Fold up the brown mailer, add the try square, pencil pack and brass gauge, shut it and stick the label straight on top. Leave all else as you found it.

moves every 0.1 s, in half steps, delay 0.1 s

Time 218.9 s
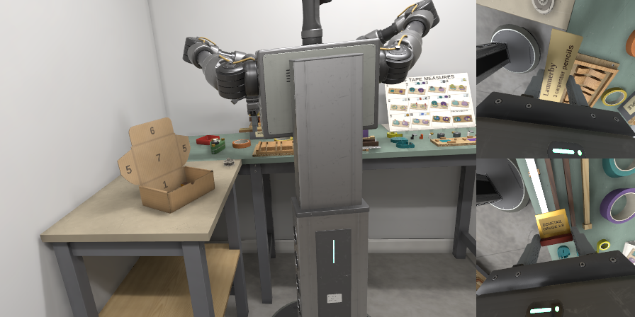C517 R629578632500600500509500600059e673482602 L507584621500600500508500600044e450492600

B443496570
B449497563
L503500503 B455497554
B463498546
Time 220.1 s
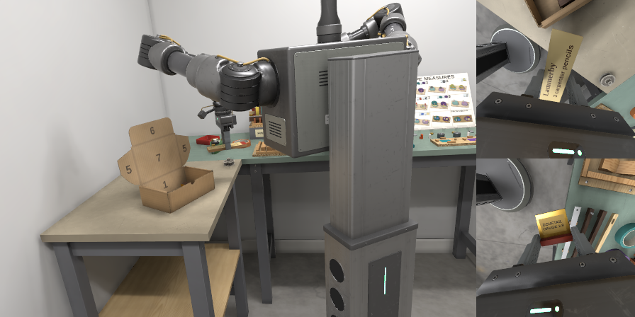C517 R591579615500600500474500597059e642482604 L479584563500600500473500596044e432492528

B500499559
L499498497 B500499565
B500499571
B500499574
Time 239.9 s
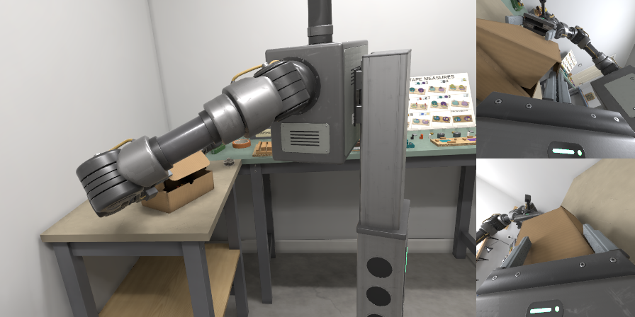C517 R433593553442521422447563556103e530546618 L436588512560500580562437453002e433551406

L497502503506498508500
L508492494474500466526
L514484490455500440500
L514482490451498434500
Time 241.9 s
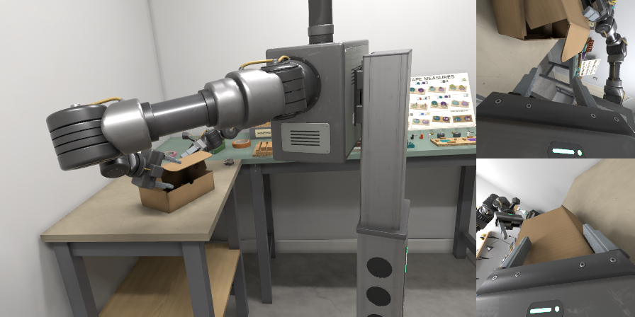C517 R433593552442521421446563556103e530546618 L447583498550559563544420541076e431522395

L552510546430500531500
L550510551432498531500e477412687
L546510556432498531500e499408716
L542512561430498531500
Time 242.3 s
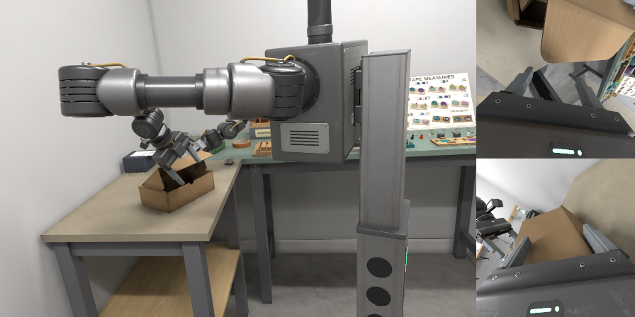C517 R433593552442521421446563556103e530546618 L458586509530593519558466574084e426504431

L537512564431500529500
L530514555440500521500
L512522532462500506500
L497528514483500494500
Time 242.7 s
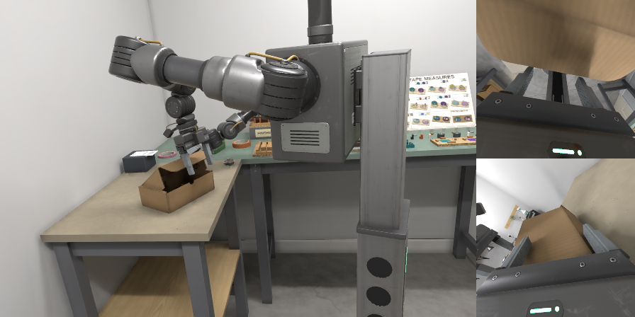C517 R434593553442520421446563556103e530546618 L463589519519597485560501580084e439497472

L483526507
L480522508
L483518513505500504500
L486518516507498509500
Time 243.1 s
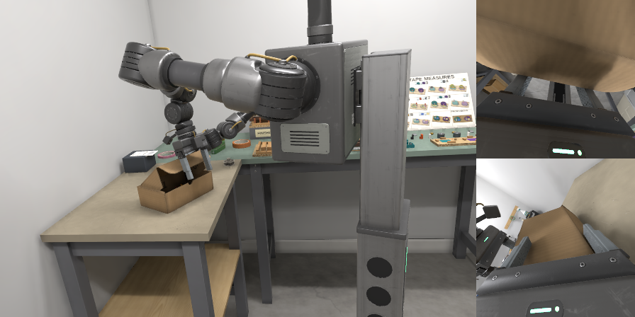C517 R433592553441520421447563556103e530546618 L459594520520597484560500580084e440501475

L481518517511498512500
L475516517512498515500
L472510520515498518500
L471506522518498521500
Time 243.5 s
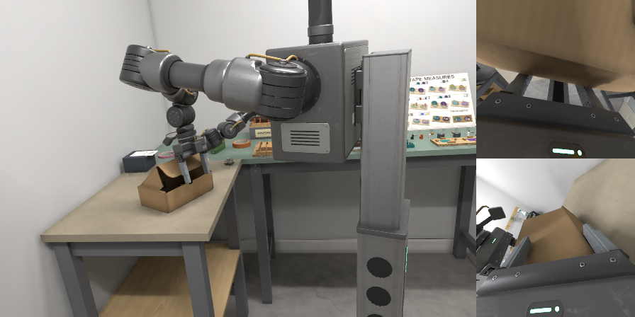C517 R433592553441520422447564556103e530546618 L456597523511599491560501580084e439502475

L471504522519498524500
L472504520521498526500
L473502522523498525500
L476502519520498522500
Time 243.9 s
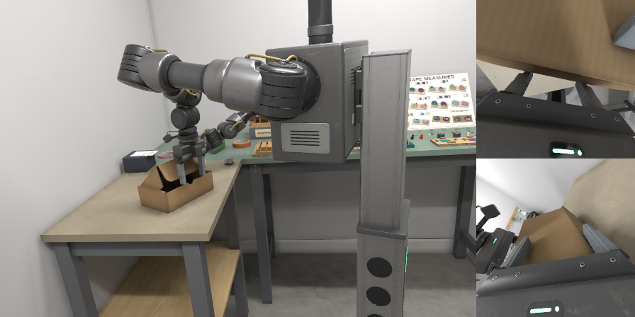C517 R433592553441520421447564556103e530546618 L451599527494600503561501579084e438502473

R506508496504498501500 L482500515517498519500
R506510494508496507500 L488498511517498519500
R508514490514494513500 L491496507518498521500e499490496
R510516491519494519497 L494496504518498521500
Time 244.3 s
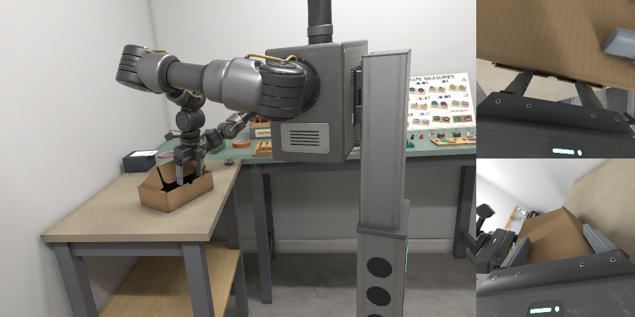C517 R433593552441520421443560557103e530546618 L448600529480597514560501580084e438501473

R510518491520494522500 L497496503517498519500
R508518490518494521500 L508496496514498513500
R505512491513494517500 L523494483
R505512493514494515500 L533484467500500500460
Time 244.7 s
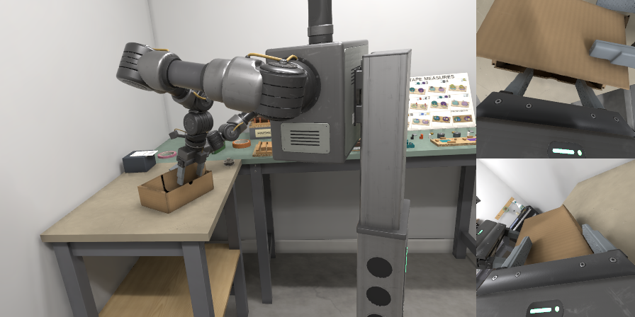C517 R434595551441520422434543561100e530546618 L451599527470593522560500580084e439501473

R505514491517492519500 L532468452494500492460
R505516491519492524500 L516452446490500486460
R505516491521492526497 L489442447488500481460
R503516492519494524500 L458440462486500480460
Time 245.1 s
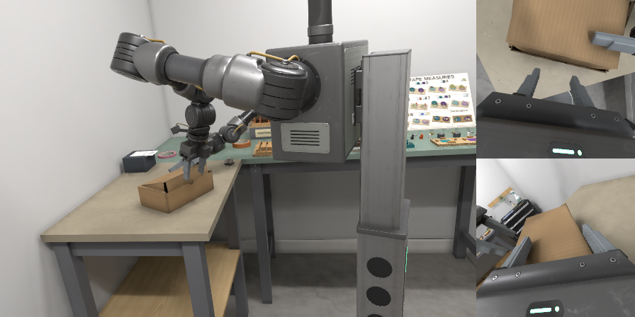C517 R435597550442520421426526562098e529546617 L453590517478596516560500580045e436493465

R502514494516494520500 L430448488486500480460e490466444
R501514496515494518500 L411464518486500480468e498482480
R501514498513494517500 L404482545489500483500e506500519
R500512500512496515500 L421494551493500489500
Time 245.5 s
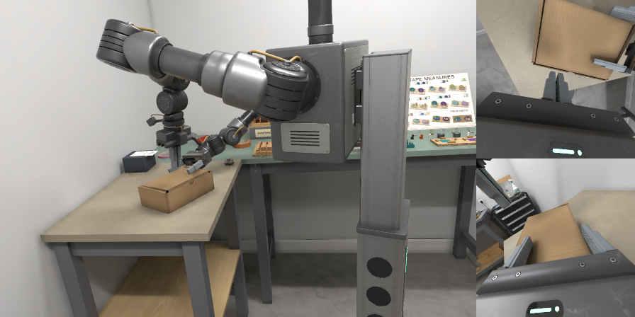C517 R435599549442520421421509561097e528547616 L436582520491599507560500580000e436489459

L457500532
L487500508
hold
hold
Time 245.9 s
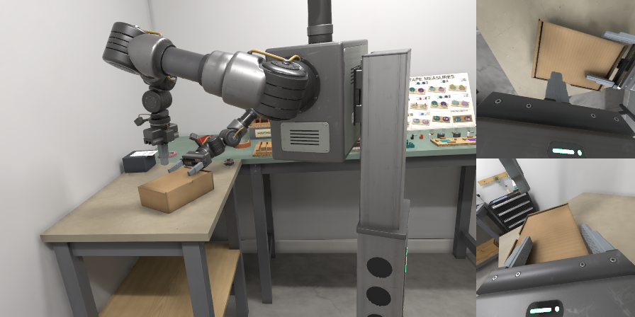C517 R435599549442520421420505560097e527547616 L430582523493600505560500580000e436490462

hold
hold
R499498504492504487507 L501500503
R499490510483506475513
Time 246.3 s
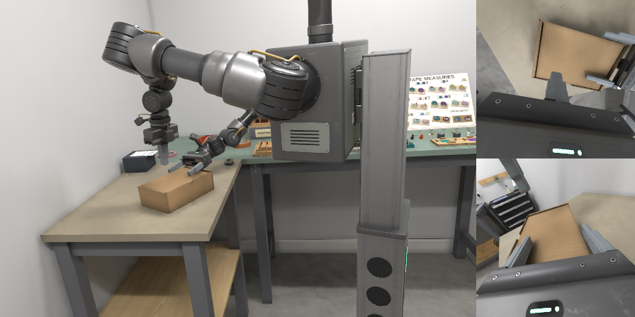C517 R435600549442520421421509561097e528547616 L430582523493600506560500580000e436490462

R509484529482506473500
R518482546483508477500
R509470565479516482500
R491456575474526484460
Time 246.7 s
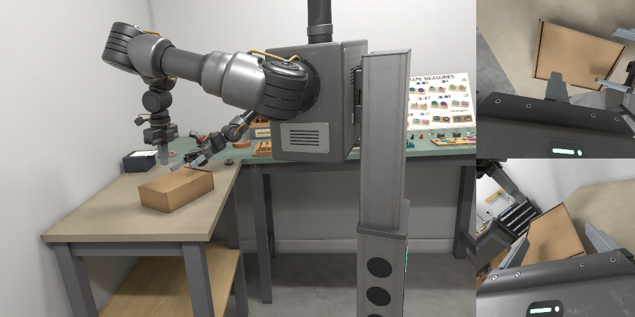C517 R437595558439519423429531563110e534545620 L430582523493600506560500580000e436490462

R477452591465538484460
R470456604458546481460
R471462615453554477460e548516519
R470468617449556476460e543512515
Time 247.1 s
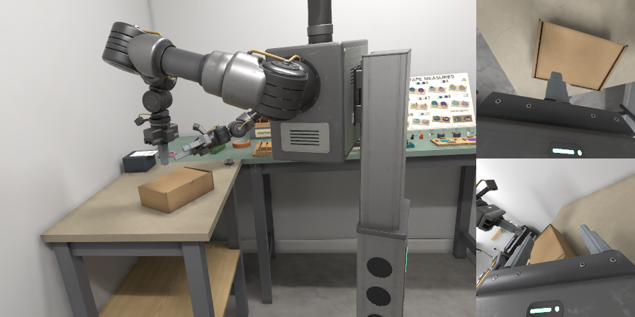C517 R432586579420510441457559569077e544548625 L430582523493600506560500580000e436490462

R470472617449558476460e536510512
R472478617450558474473e530506510
R471480619448558473500e520498509
R472486617447558475500e509494505
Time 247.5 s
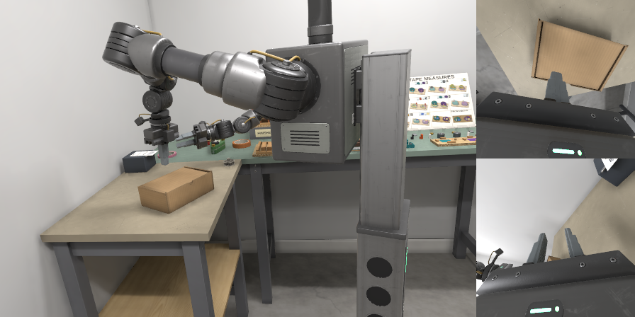C517 R426581603404510475496586551036e550549627 L430582524493600506560500580000e436490462

R471496621449558476500
R471508621453554475500
R471528621457550477500
R470544617460546480500
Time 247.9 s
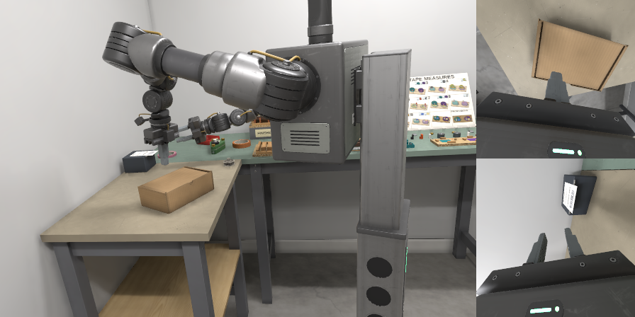C517 R420582629403524507524596515036e548548627 L431582523493600506560500580000e436490462

R474560599469536485500
R480562576479526488500
R491542539488514492500
hold
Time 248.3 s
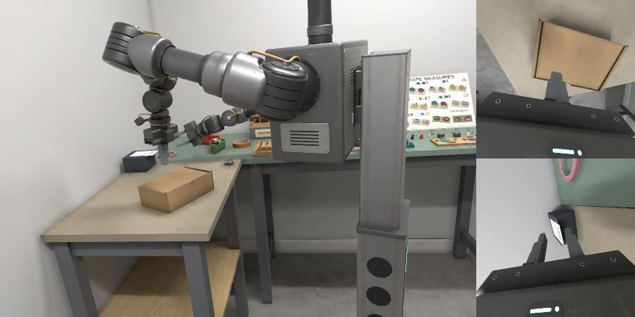C517 R416593645408534521533594492036e539551622 L430582524493600506560500580000e437490462

R500500500
hold
hold
B500500505
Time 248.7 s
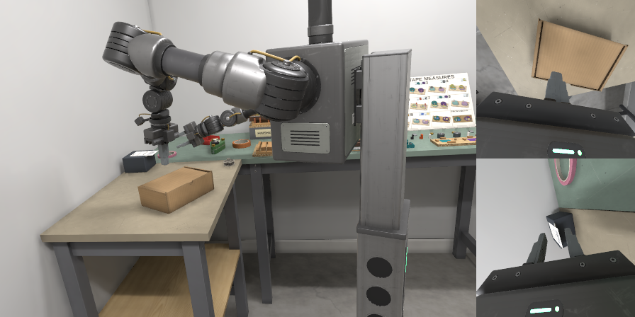C517 R416593645409535521534594492036e539551622 L431582523493600506560500580000e437490462

B500500517
B500500531
R496498492 L498500493 B500500534
B500500523
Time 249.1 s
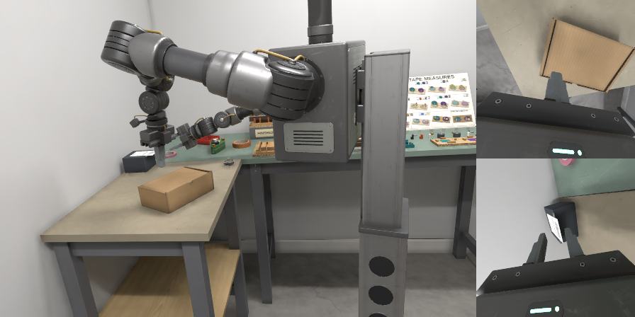C517 R404594633407535514534594494036e528551619 L427582513492600505554500584000e438490453

R500500500
L504498508
R507502509
hold
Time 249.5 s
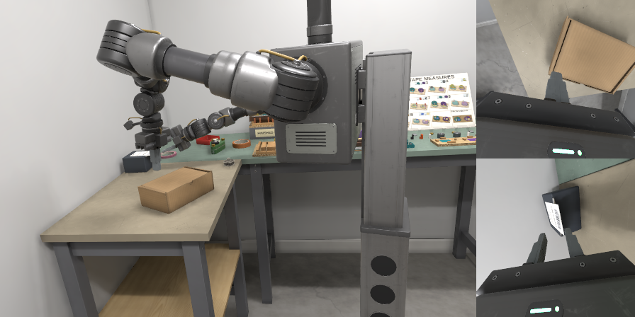C517 R402594632407535513534594495036e527551619 L427582512492600505553500585000e438490451

hold
hold
hold
hold
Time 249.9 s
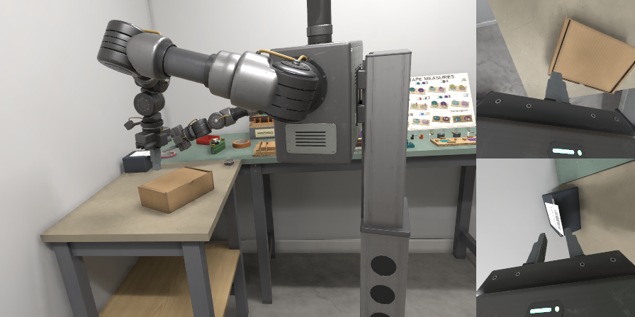C517 R402594631407535513534594495036e527551619 L427582511493600505553500585000e438490451

hold
hold
R481510506
R463522515500502500500
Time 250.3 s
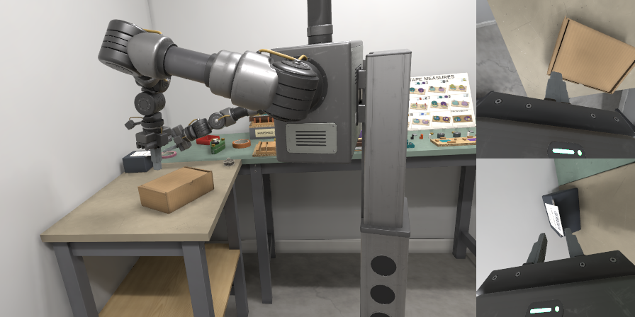C517 R401594632407535513534594495036e525551618 L427582512492600505553500585000e438490451

R457522513
R463516510
R473506505
R484502503
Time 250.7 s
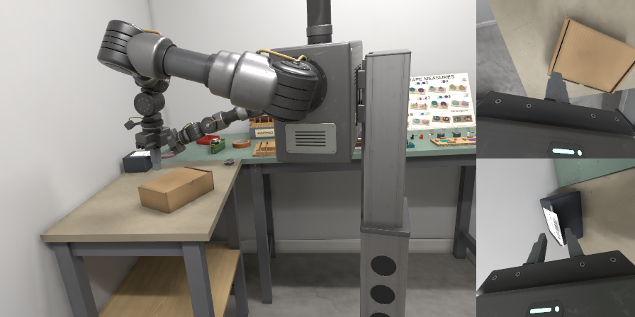C517 R393598634407535514534594495036e515553609 L427582512493600505553500585000e438490451

R494500500
hold
hold
R500500500500500500464
hold
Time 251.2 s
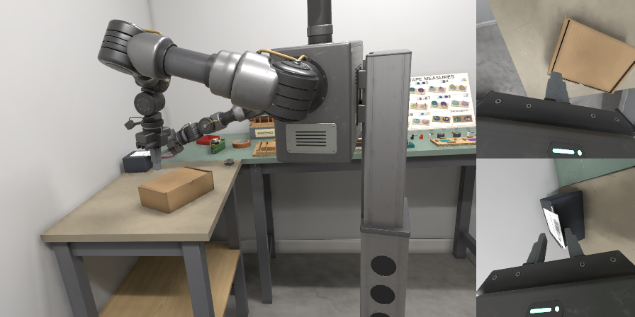C517 R392598634407535514534594495036e513553607 L427582512492600505553500585000e438490451

hold
hold
hold
hold
